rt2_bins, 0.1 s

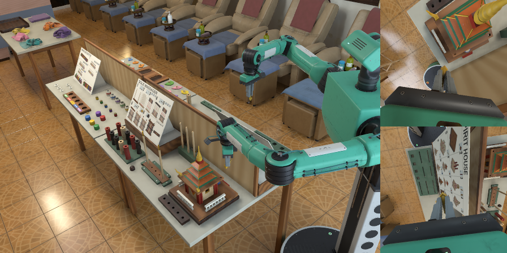R 449 -365 1282, 0 0 -100, 79 61 0, 8. L 609 -33 1109, -1 1 -100, -9 -100 -1, 8. Base. Camera 764 1170 2166, 1 -82 -57, -100 4 -7

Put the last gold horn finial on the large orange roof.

0 128 128 128 128 128 128 254 132 118 114 129 128 123 254 128 128 128
